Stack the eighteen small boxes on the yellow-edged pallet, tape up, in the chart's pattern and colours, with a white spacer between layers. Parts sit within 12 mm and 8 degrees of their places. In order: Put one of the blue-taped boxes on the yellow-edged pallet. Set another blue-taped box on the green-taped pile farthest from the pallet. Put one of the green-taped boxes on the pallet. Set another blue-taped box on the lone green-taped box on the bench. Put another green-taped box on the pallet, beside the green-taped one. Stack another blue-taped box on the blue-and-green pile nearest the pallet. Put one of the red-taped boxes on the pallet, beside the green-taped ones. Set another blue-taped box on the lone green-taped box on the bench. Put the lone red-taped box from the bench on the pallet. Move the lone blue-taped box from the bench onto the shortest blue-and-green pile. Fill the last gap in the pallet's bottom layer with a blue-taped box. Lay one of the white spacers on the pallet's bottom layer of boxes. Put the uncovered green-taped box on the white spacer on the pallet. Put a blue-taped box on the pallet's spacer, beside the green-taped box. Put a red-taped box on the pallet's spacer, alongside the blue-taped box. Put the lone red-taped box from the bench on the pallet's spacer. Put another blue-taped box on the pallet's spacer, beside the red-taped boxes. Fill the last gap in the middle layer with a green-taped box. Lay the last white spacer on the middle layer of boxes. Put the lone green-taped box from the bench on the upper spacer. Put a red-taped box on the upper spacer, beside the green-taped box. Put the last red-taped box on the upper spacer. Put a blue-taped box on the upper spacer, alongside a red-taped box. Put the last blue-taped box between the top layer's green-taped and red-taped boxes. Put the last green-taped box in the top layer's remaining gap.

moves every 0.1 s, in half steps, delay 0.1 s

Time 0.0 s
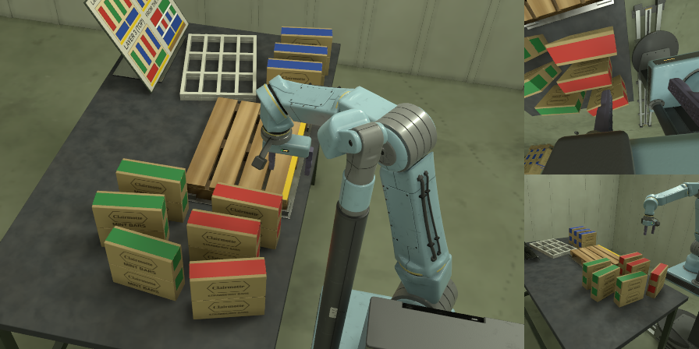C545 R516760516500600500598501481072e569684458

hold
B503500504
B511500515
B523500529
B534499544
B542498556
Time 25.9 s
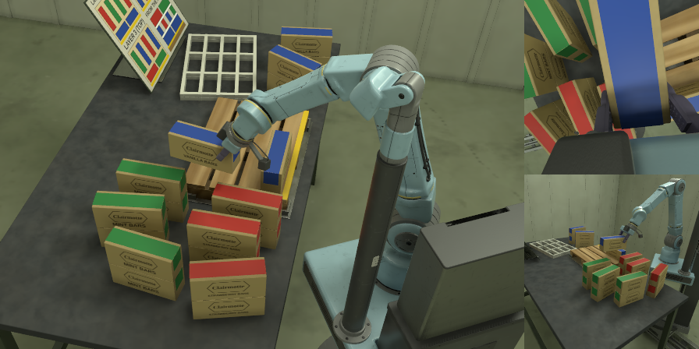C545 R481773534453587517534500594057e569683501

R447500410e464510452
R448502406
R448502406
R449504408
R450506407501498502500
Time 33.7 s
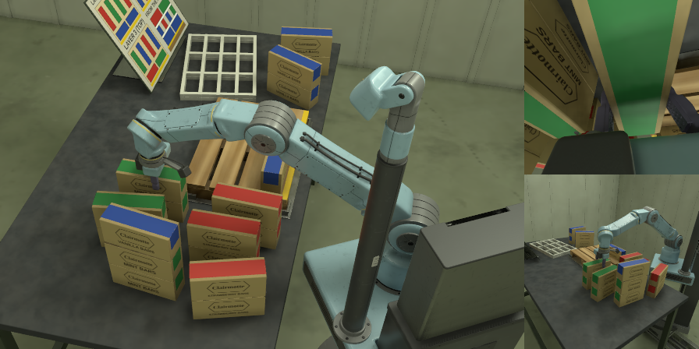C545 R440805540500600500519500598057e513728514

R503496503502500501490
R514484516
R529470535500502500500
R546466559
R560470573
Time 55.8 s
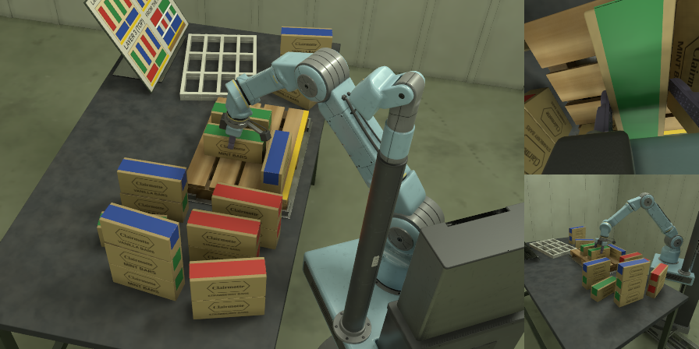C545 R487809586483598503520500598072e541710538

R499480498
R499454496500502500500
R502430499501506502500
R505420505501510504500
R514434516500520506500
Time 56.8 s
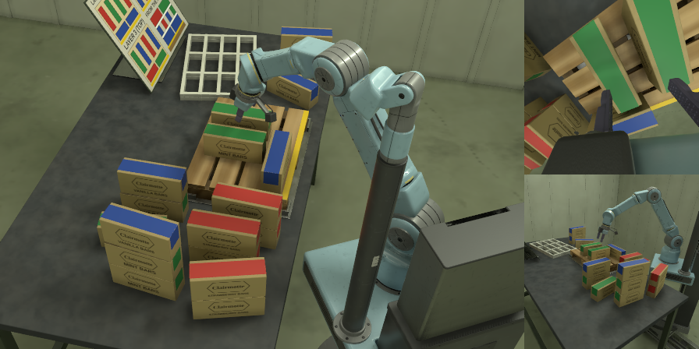C545 R494788594476596516554500584072e551699531

R529490535507534510500
R533492538509534511500e501494488
R536494542510536509500e497496489
R538496542512536510500
R543498548514534510500
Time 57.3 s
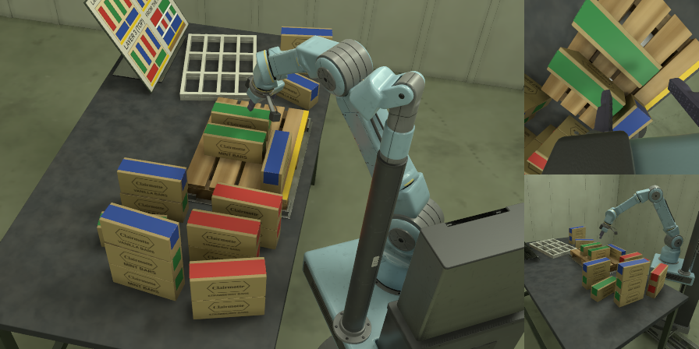C545 R503787605474591532578500562072e552697528

R546500551514534508500
R552502559516534509500
R557506564518530509500
R566510573521526508500
R571516579521520506500
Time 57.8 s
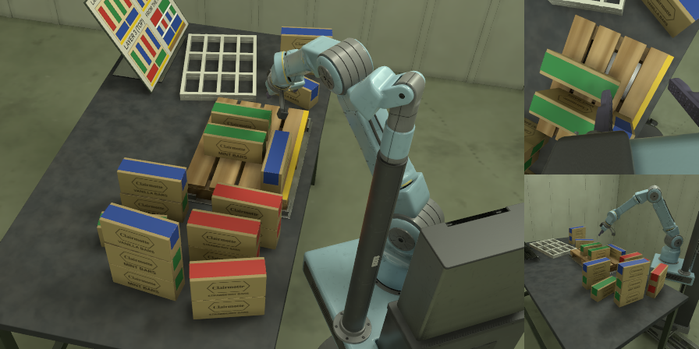C545 R518788622479582553593500537072e552699532

R566518573519510506500
R558518565515500506500
R549520556511494505500
R541522547508490502500
R535522539506486502500
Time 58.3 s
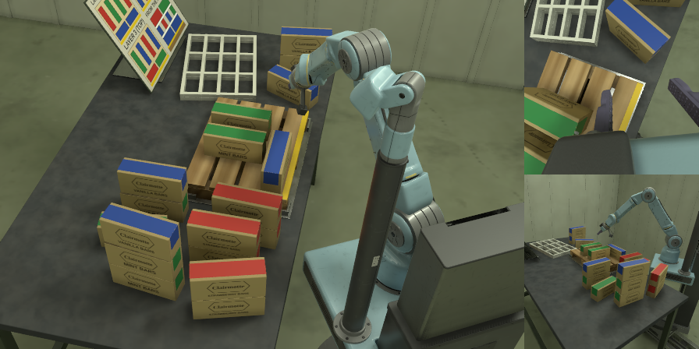C545 R532792638477574563594500535072e564701546

R533518537505486504500
R535522537505482504500
R531528536504476501500
R531530536502474501500
R531536538499470502500
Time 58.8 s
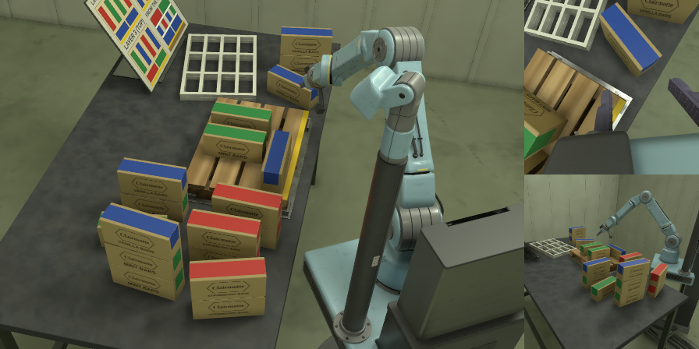C545 R541799648465571561586499551072e587707562

R533542538499464502500
R535554537499462502500
R532566532499462502500
R524572526499468502500
R515570515500478500500
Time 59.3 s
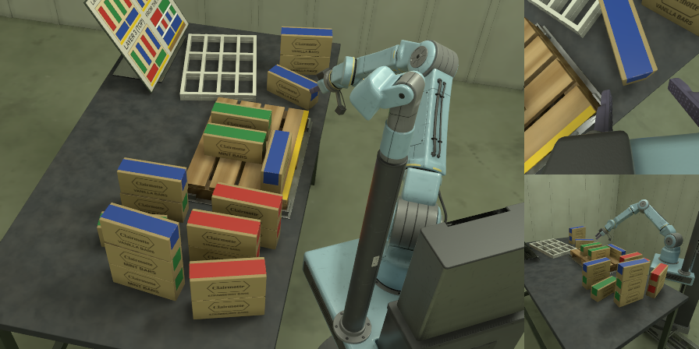C545 R551812658447571547566500575072e614728578

R505550505500488500500
R502524501
hold
hold
hold
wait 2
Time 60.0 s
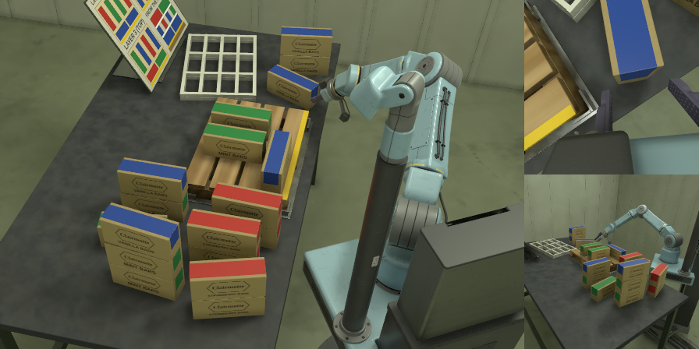C545 R552821659444571543560500580072e621740583

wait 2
R485504515
R471508529
R462512533
R464512531
R470510531
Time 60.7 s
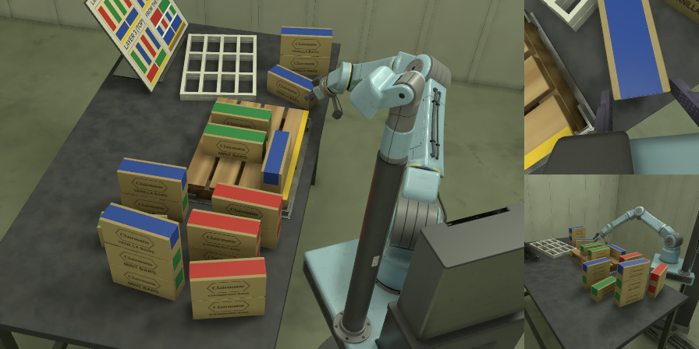C545 R546823665443571542560500580072e615744585

R478508525
R487504515
hold
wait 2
R500498500500500500460
R500500500500500500460
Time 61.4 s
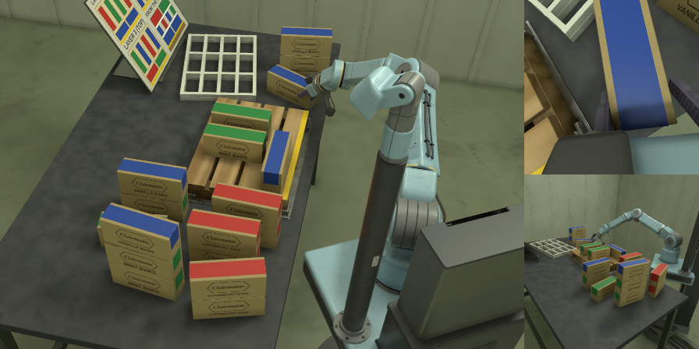C545 R542824669444571543560500580072e609749588

R500500500500500500460
R500500500500500500460
R500500500500500500490
R500500500500500500490
R507488496500500500490
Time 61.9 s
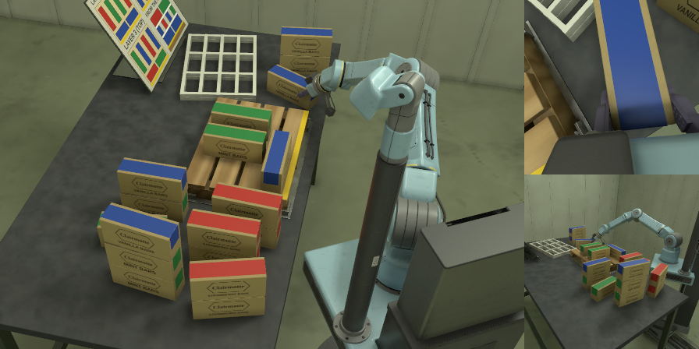C545 R542824670444571543560500580057e609749588

R517466490
R542450485502504501500
R572450481502510501500
R598460486502514501500
R605470497502518501500
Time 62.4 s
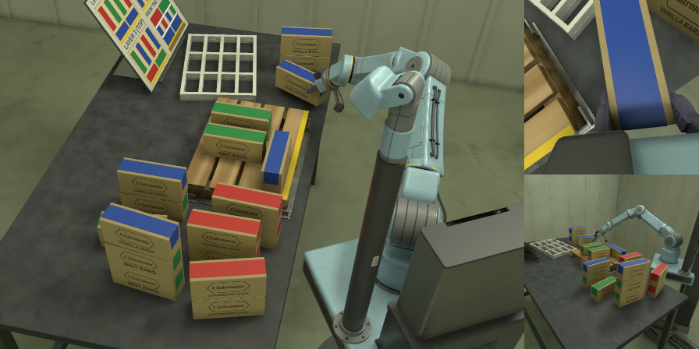C545 R551816666445571544563500577057e616739583

R607482512502522501500
R607490526500526500500
R604498542500528500500
R593508552502526501500
R581522567502526501500
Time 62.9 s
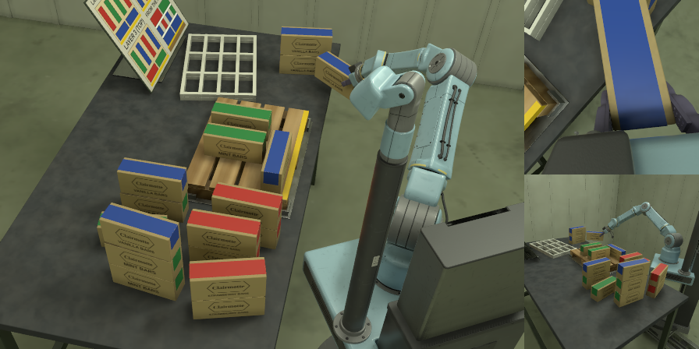C545 R580812671456571555578500562057e628734578

R557534579502524501500
R527540581502518501500
R502538567
R489524545504504499500
R492510521
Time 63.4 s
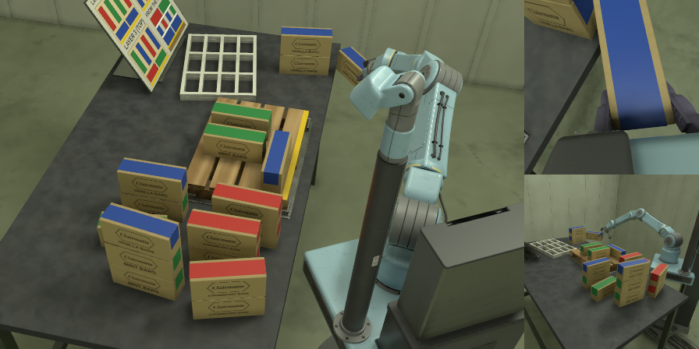C545 R593821690466572561588501547057e623750586

hold
hold
hold
R488496519
R478496540
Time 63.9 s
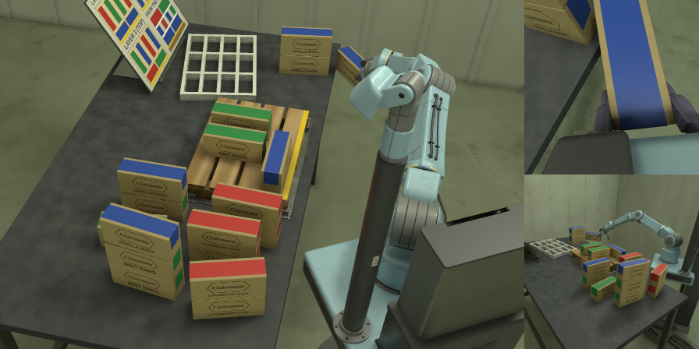C545 R592823692467571562589500546057e621753587

R472500548
R473498544
R471496529504496499500
R471496513504492501500
R490496499502488501500
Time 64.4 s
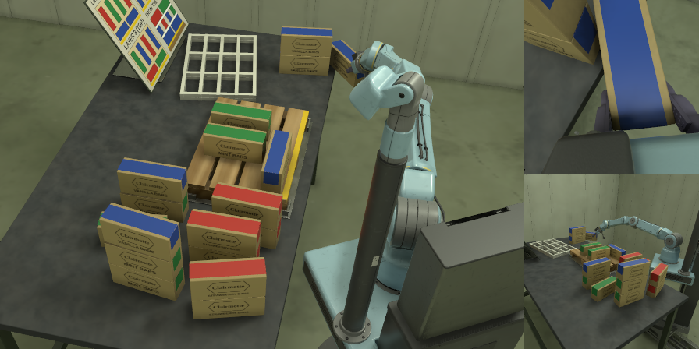C545 R584823703466571562588500548057e608768592

R500498492502484501500
R508500488502484501500
R510498486502484501500
R510498486502482501500
R508498486502482501500
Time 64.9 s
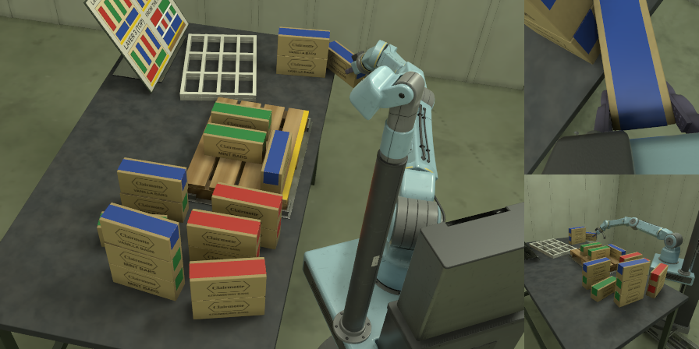C545 R585823701459571557581500558057e612769592

R508498486502484501500
R508496486502484501500
R508496486502484501500
R511496484502484501500
R509498484501484502500
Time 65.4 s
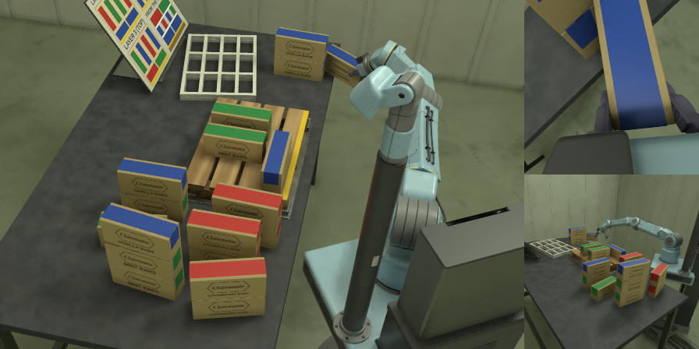C545 R588822697450571550571500571057e617770591

R507498483501484502500
R507498481502484501500
R507498477500484500500
R506498471500484500500
R504500466502484501500
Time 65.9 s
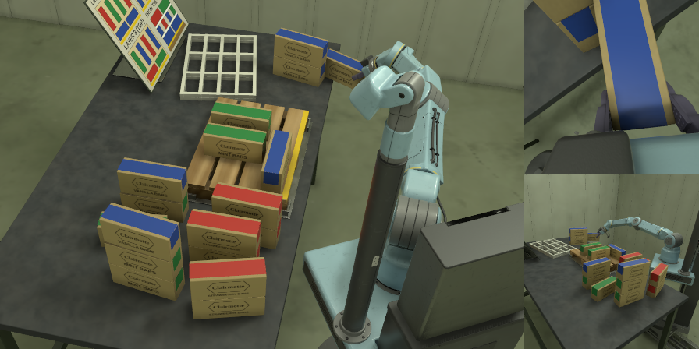C545 R590822691443571542559500581057e622769590

R501498459501486502500
R495498453501488502500
R490498449
R484498448
R485496452
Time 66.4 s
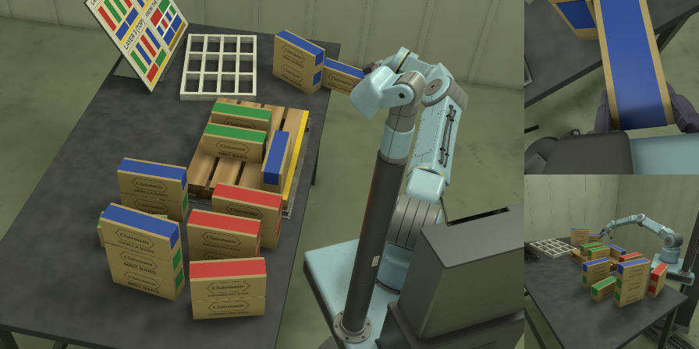C545 R588823679439570536550500586057e634758584

R490496464500498500500
R495498480
R504498495
R516498511
R524498519
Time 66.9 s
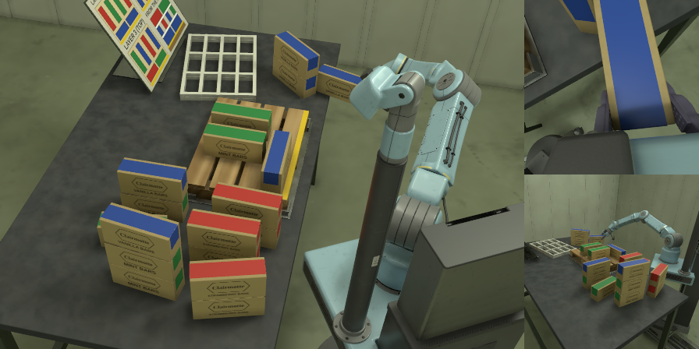C545 R587822672439571535550500587057e637754582

R516498515
hold
R500498500
hold
R502494501
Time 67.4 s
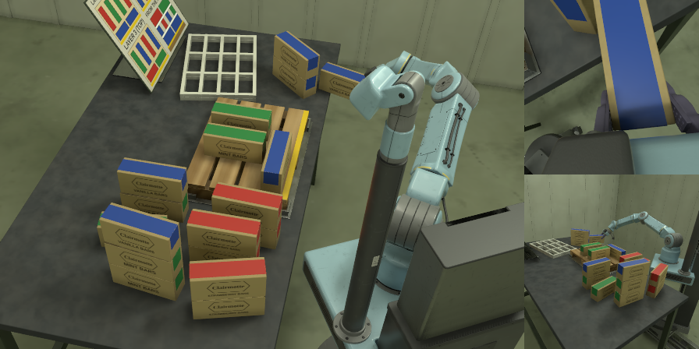C545 R590822675439571535549500587057e636756583

R500468500
R500438500
R500410500
R502400501
R499390502
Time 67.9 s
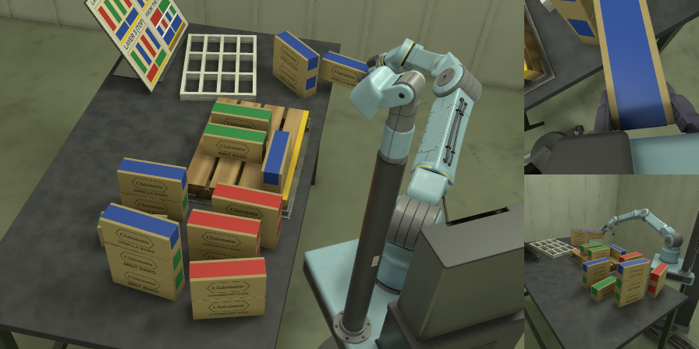C545 R590808675439571535550500587057e636749581

R499390502
R499388502
R495398495
R471426469497500495500
R444454442495498488500
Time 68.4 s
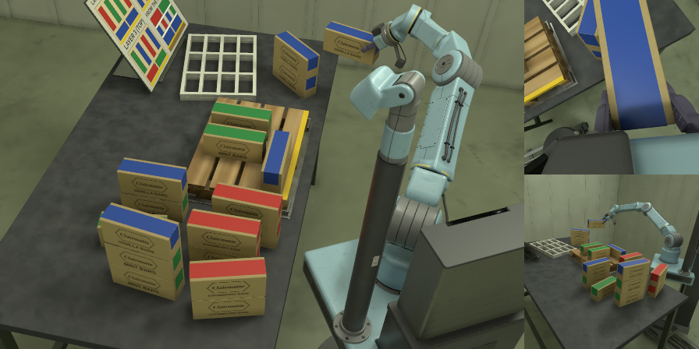C545 R589780674439571535550500587057e631735577

R425474427494494486500
R426484425493494488500
R426488423493494488500
R424490424495494488500
R424490424495494490500
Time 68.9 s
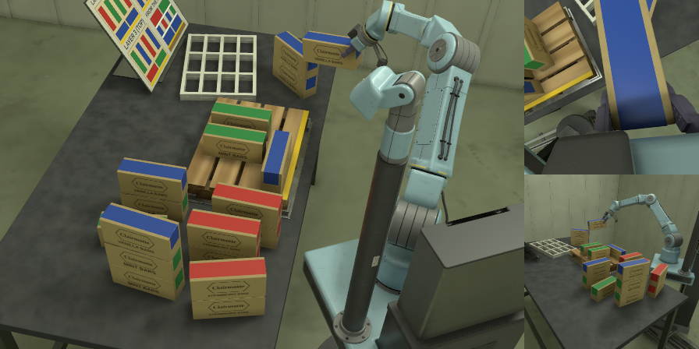C545 R569775654448581527545500589057e622715566

R424492424495494490500
R426492425496496491500
R424494424498496493500
R422494424498494493500
R424494424498494493500
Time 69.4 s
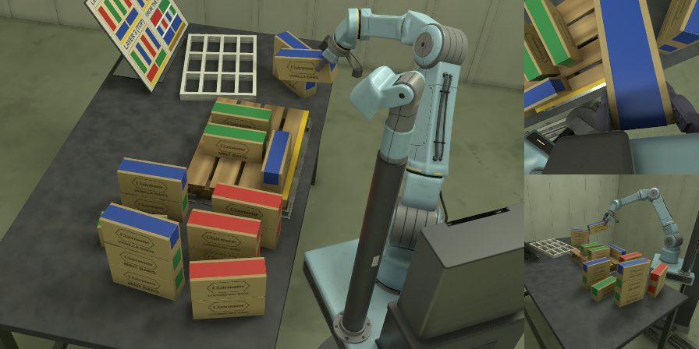C545 R547773633455587521541500591057e609702556

R425494427499494496500
R423494426501494498500
R420496425501494498500
R422496424500494500500
R422496424500494500500
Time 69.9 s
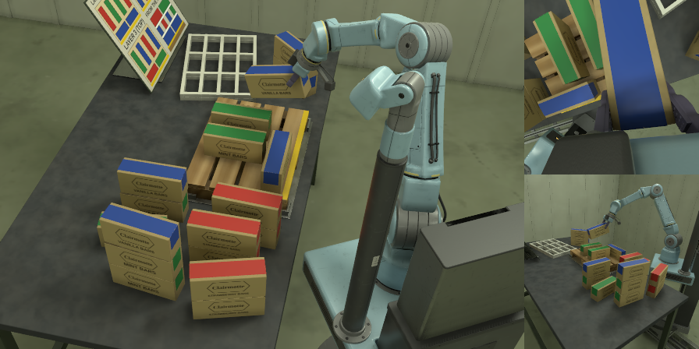C545 R524773610457589517536500593057e594694546

R423496428500494500500
R421498425501494502500
R421498425503496505500
R423498426503496505500
R421498427503494505500
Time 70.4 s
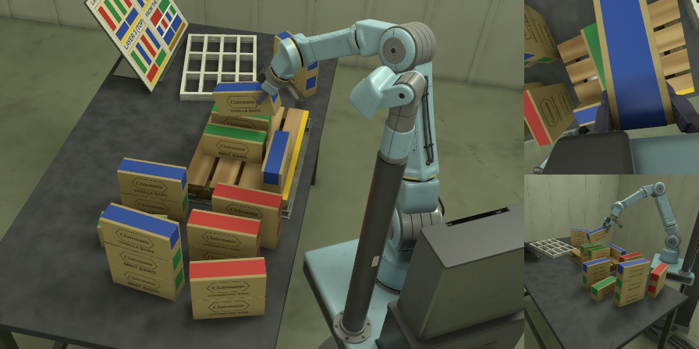C545 R504773592455588515532500595057e585691540

R421500425502494507500
R421500427504494509500
R421500427504494509500
R421500425504494509500
R420502425503496511500
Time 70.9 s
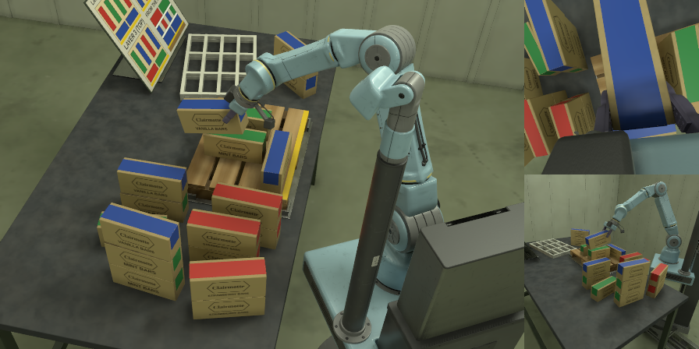C545 R482774572449585514527500596057e574691534

R421502425504496514500
R420504425504494516500
R421504427504494516500
R420506429506496516500
R421508427505496518500
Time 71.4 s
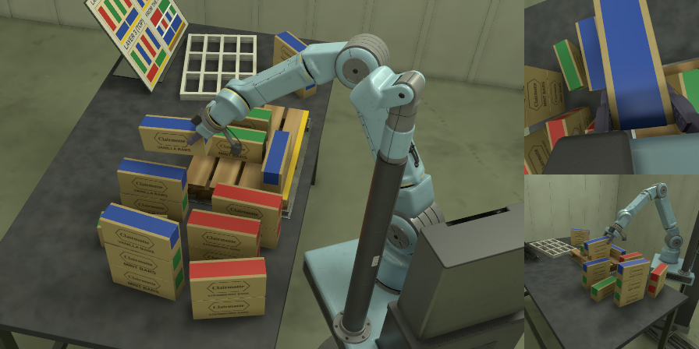C545 R460775551438578514522500598057e560692527

R436514440504496516500
R454518458503496511500
R476512476504498507500
R493502494
hold
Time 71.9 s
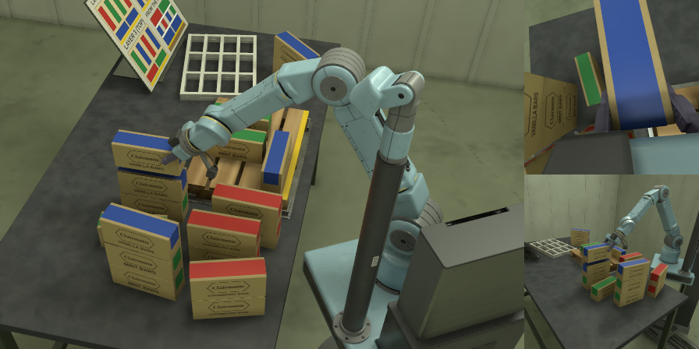C545 R447779539431571514519500598057e547696517

hold
hold
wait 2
R499496502499500502500
hold
R501498502
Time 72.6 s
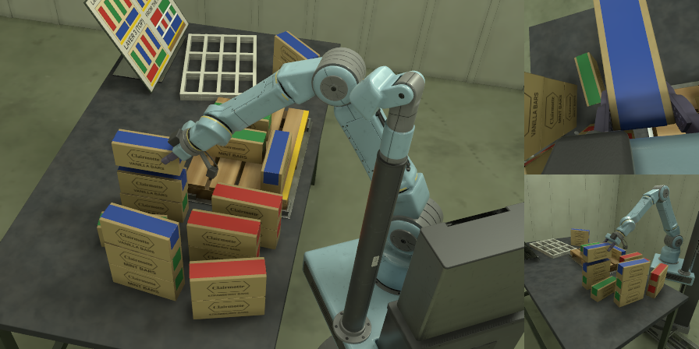C545 R447779539431571513519500598057e548696518

hold
hold
R501508498
R501520498
R500526500
R501522502
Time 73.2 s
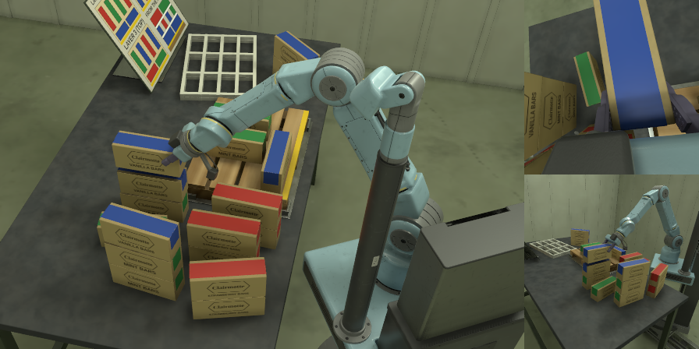C545 R447781539431571513519500598057e547696518

R502514501
hold
hold
R500500500500500500515
hold
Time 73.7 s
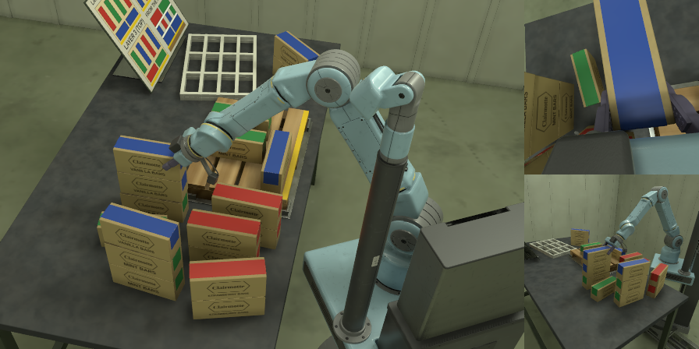C545 R447785539431571513519500598057e545697518

hold
hold
R501490498
R499470496
R500446492
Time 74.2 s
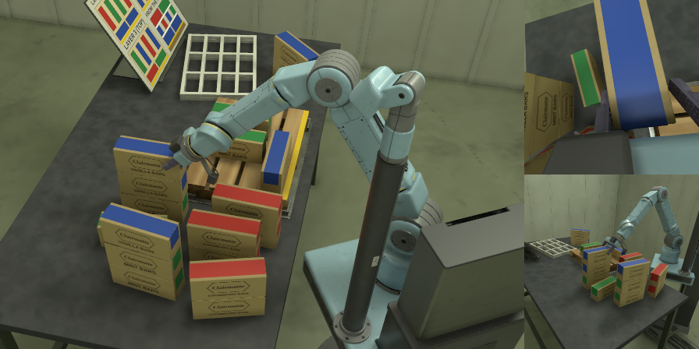C545 R447784539431571513519500598072e545697518

R503426488499500498500
R522430473499500489500
R546456447496500478500
R561482424494500469500
R569500418493500465500
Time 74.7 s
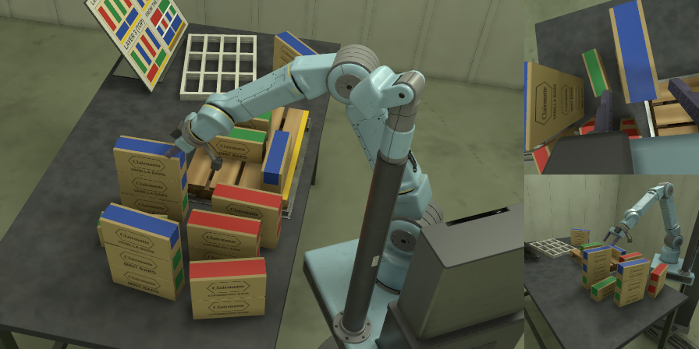C545 R452768532437576512519500598072e555690512

R572514417493500465500
R571520418493500465500
R569530420493502467500
R566538423493500467500
R563550426492500469500
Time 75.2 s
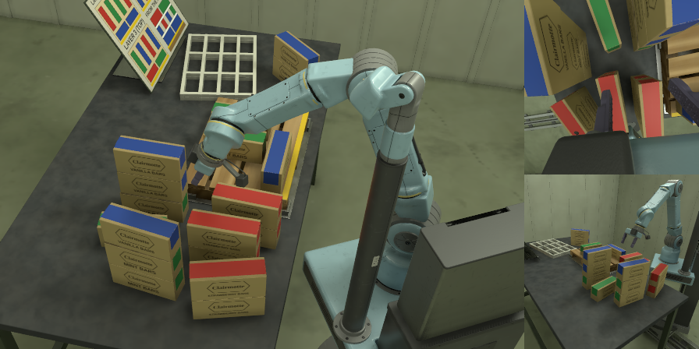C545 R471772510463592508520500598072e562686502

R556564435493500473500
R540570455497500480500
R521570477499500489500
R507550491
R502522499
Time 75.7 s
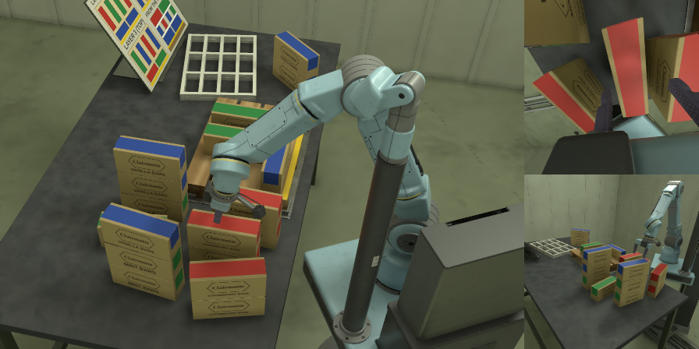C545 R483790496483598504521500598072e555688499

hold
hold
hold
hold
R500520500500498500500
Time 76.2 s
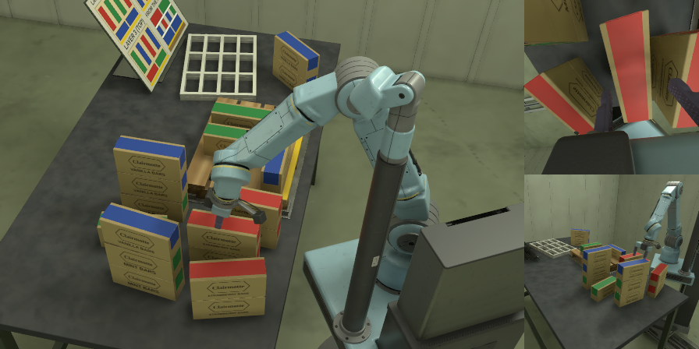C545 R484791496483598504520500598072e555688499

R500540500
R498550499500498500500
R499546502500498500500
R502540507
R502532509
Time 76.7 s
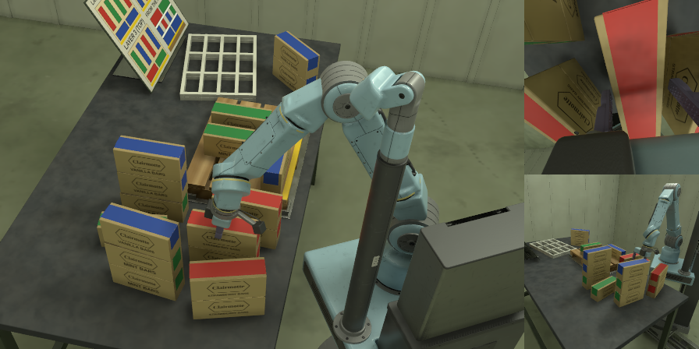C545 R484802496483598503519500598072e548692500

R501516504
hold
hold
hold
R499502502500500500460
R499502502500500500460
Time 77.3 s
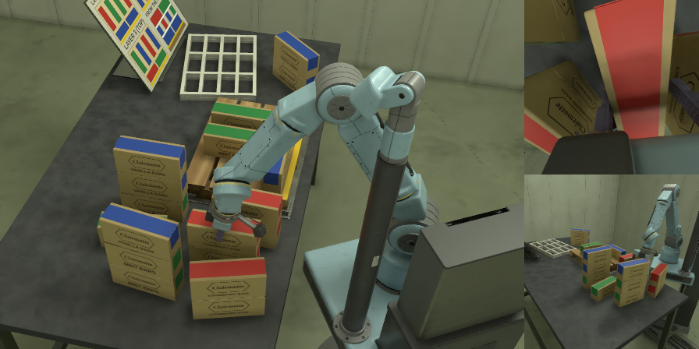C545 R484804497483598503519500598072e546693500

R500500500500500500460
R500500500500500500460
R500500500501500498490
R500500500501500498490
R500496500500502500490
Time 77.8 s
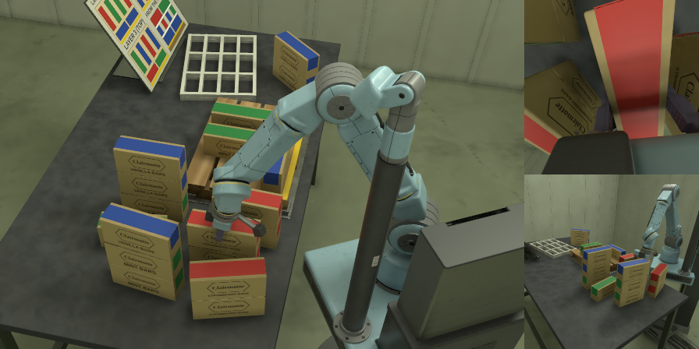C545 R484804497483598503519500598057e546693500

R500474500
R500444500
R505418505
R510404515
R521412541
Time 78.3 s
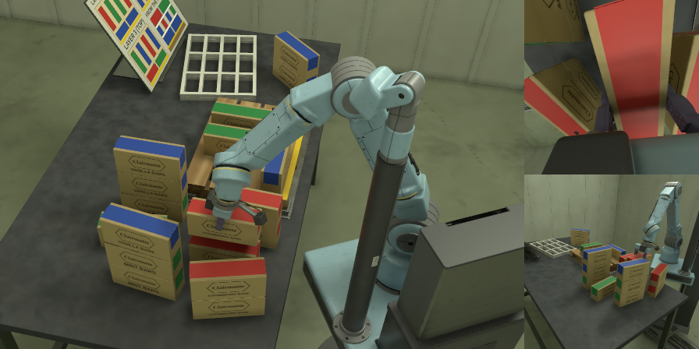C545 R485788499483598503520500598057e557687500

R531434565
R532454586
R525470593
R514482602
R504492603
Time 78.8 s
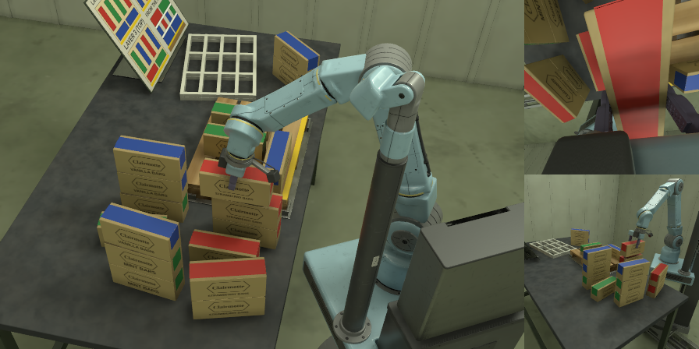C545 R491777518483598503519500598057e568684504

R494500602
R484508599
R476516599
R471524596500502500500
R466534588
